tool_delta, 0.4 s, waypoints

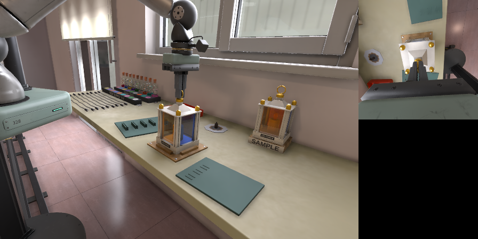R 8 126 604, 0 100 0, -75 0 -66, 3. Base. Camera 1052, 2 33 94, 100 -5 0

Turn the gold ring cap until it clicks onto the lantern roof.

R500500496500500500497 B500500500
